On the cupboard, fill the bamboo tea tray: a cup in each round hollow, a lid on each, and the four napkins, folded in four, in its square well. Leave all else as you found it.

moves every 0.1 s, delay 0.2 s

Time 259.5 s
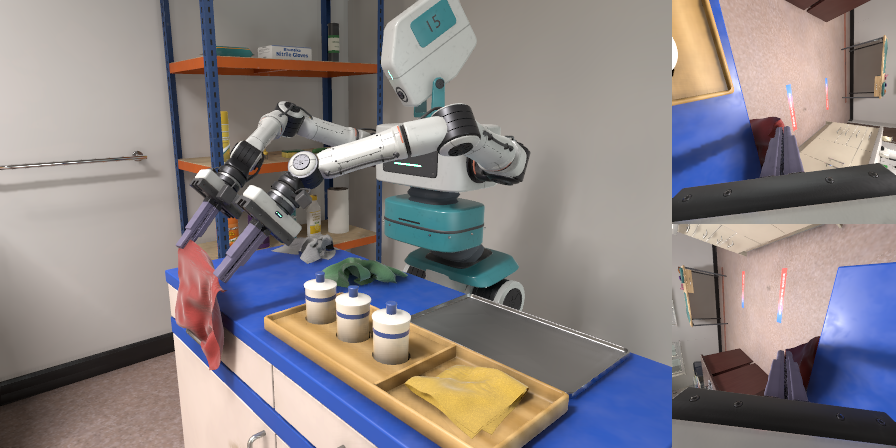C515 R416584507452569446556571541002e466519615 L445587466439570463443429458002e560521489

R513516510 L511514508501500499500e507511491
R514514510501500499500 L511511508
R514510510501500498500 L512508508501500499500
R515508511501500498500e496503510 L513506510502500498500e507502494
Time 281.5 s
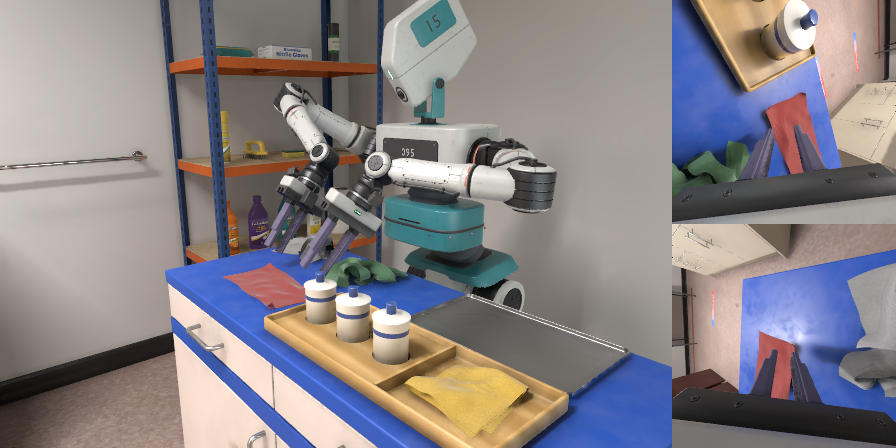C515 R461595541451581467567559545025e469504625 L487596500444582487423442474037e590545471

R493493514502500498500e499496518 L495496504492512493505e484487505
R494493513501500498500 L495497504492512493500
R494493513501500498504 L495498504493511492506
R494492513501501498500 L495498504493511492500
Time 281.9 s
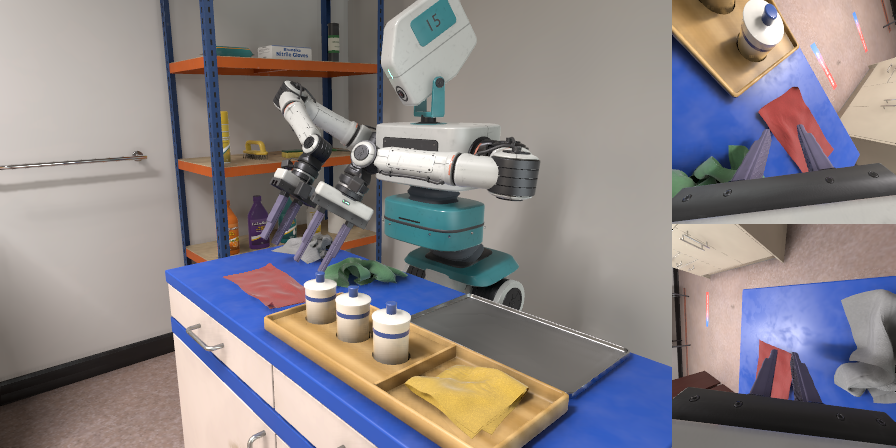C515 R458591548454583469569555547025e469503633 L485593502451586486414450495048e583540473

R494493512502501498505 L495499505493511493506
R495494511502500498500 L494499505493511493500
R495494511501500498500 L494499505493512493505
R495493512502500497500 L494500506494513493500
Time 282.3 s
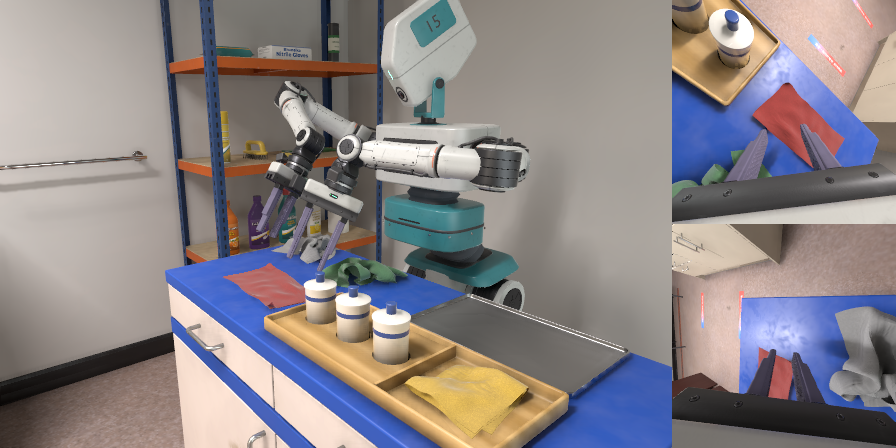C515 R456588553456585471571552547030e468503640 L483593504459590484409461515060e575537476

R496493512502500497500 L493501507496514493506
R496493512502500497500 L492502508497515494500
R495494513502500497503 L491503510497515494506
R495493512502500497500 L490504510497515494500
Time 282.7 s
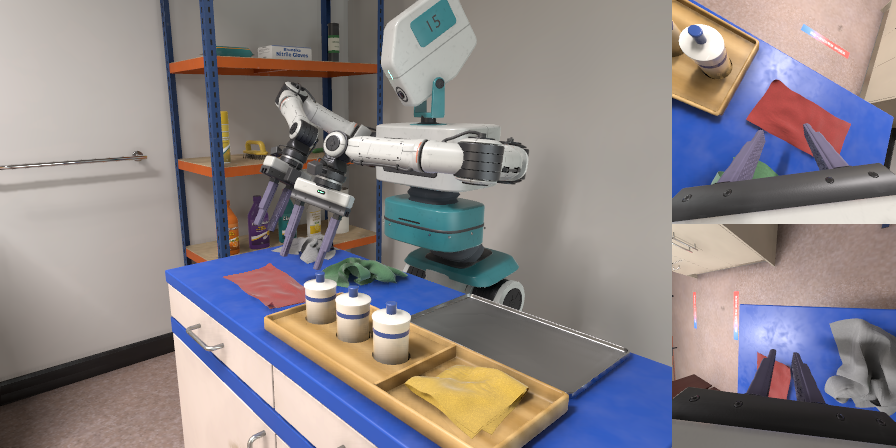C515 R454585558460588473573548548030e468503647 L480593506466593484411473536071e568535480

R495493512503500497504 L490504510497515493506
R496494512503501497500 L491505509497515493500
R496495511502501497504 L491506509497515494506
R497495509502500497500 L492507508497516494500
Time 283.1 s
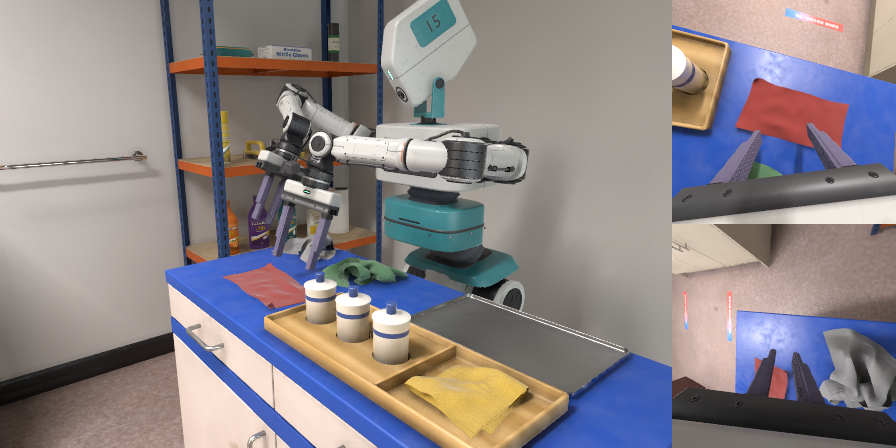C515 R452582564464590476575543550031e468504653 L476594511472595487419484557083e561534484

R498496507502500497500e502498504 L493507507497516494506
R499497505502500497500 L495507505497515494500
R499498503502500497500 L497507503498514494500
R499499502502500498500 L498508502499509496500
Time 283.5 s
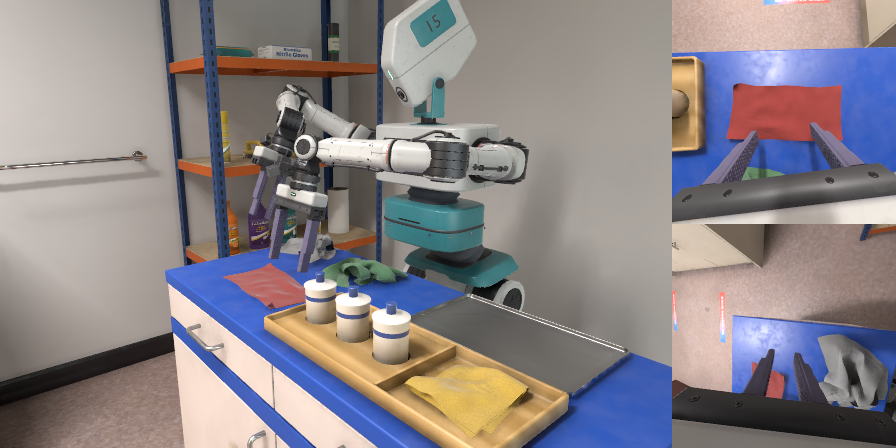C515 R450580568469593479577538551035e469504656 L473597514478597488434494575095e555535490

L499510501
L500512500
L501512500
L501508500
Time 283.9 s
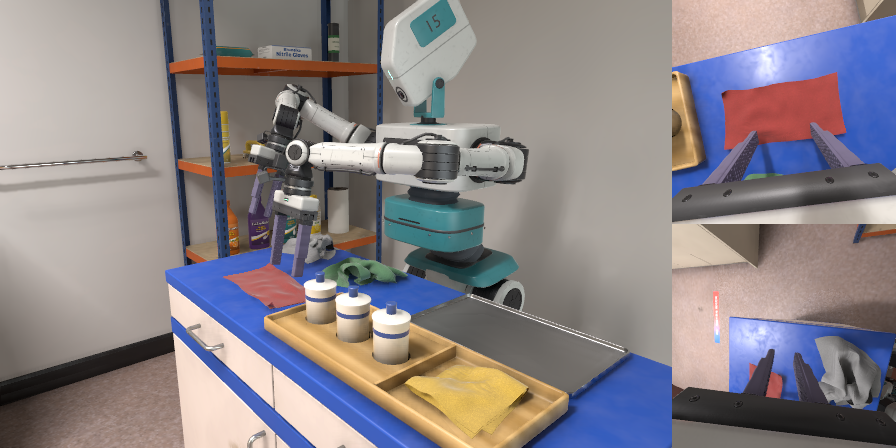C515 R450579569471594481578534552035e469504656 L472601515483598489445500584095e552536492

hold
hold
hold
L499501499
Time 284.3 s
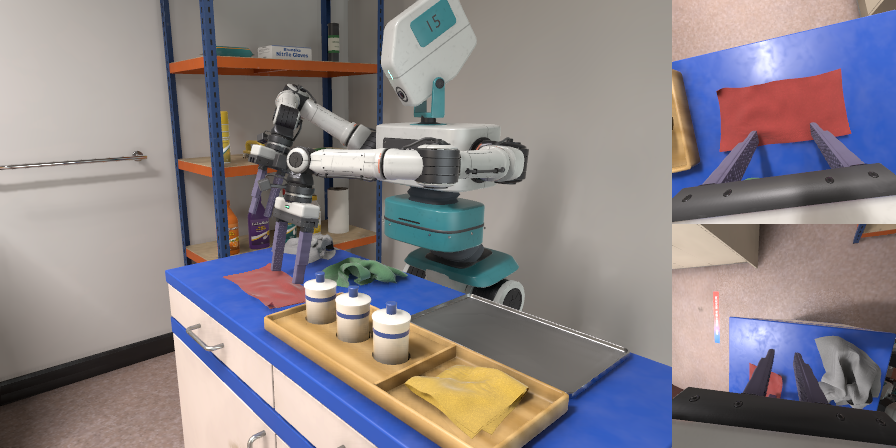C515 R450579569471594481578534552035e469504656 L472604515483598489445500583095e552538492

L499504499
L499506500
L499504500
L499502500
hold
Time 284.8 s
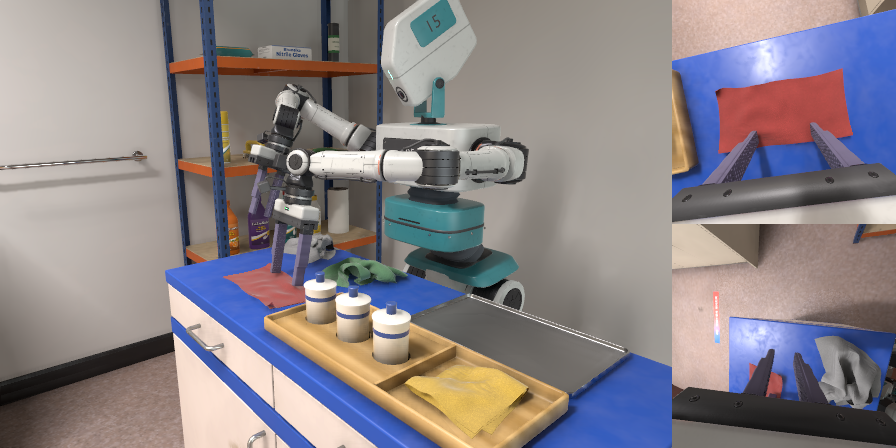C515 R450579569471594481578534552035e469504656 L472606515483598489445500583095e552539492

L500502500
L500503500
L500503499
L499503499
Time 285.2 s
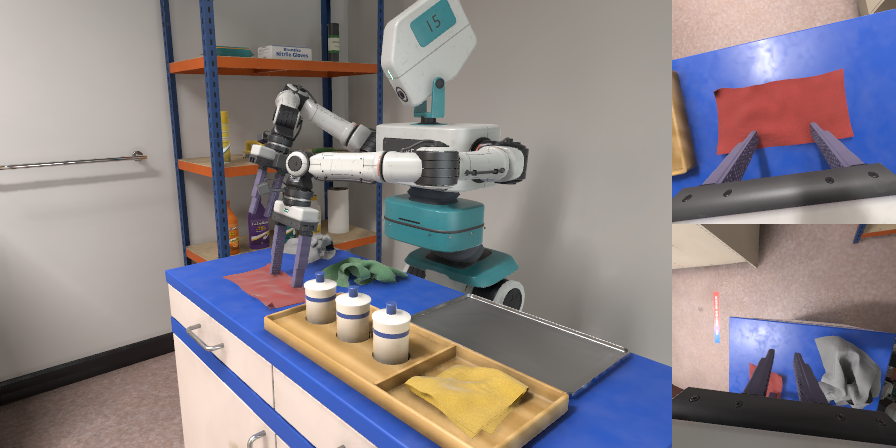C515 R450579569471594481578534552035e469504656 L471606515483598489445500583095e552539492

L499503500
L500503500
hold
hold
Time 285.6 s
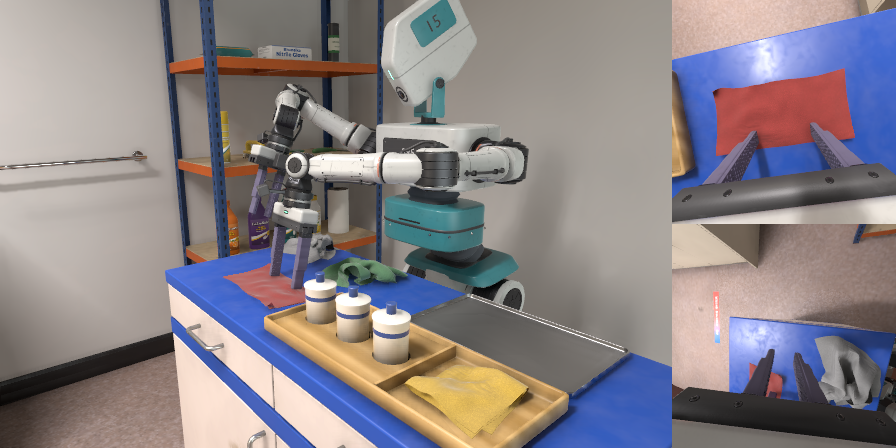C515 R450579569471594481578535552035e469504656 L471607515483598489445500583095e552540492

L500503500500500500490
L500503500500500500490
L500504500500500500490
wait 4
L500504500500500500495
hold
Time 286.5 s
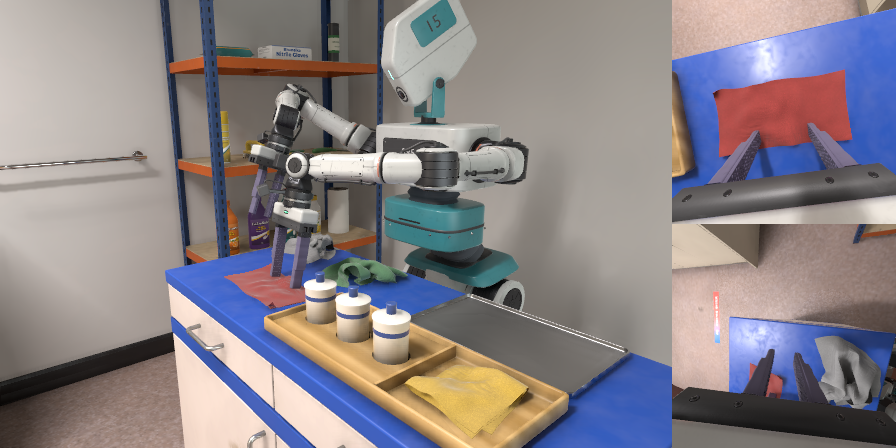C515 R450579569471594481578535552035e469504656 L471607515482598488445500583085e552540492

L501503500500500500495
hold
L500504500
L500504500501500500490
L500504500501500500490
